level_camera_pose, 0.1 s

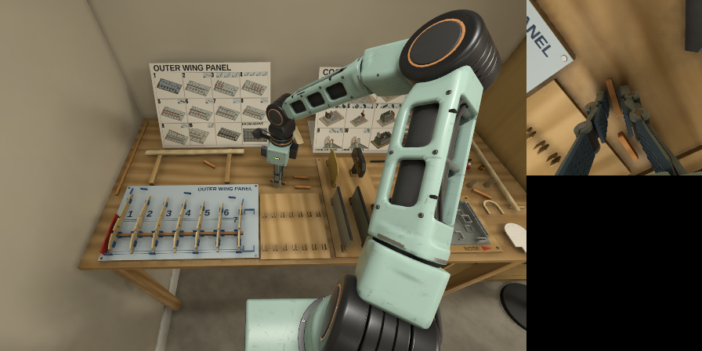R 52 662 512, 0 100 0, 29 0 96, 18. Base. Head -1 52. Camera 1535, 0 78 62, 100 0 0
R513665378500600500529500596018 B500500500 E500500

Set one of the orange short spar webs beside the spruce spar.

R513665378500600500529500596000
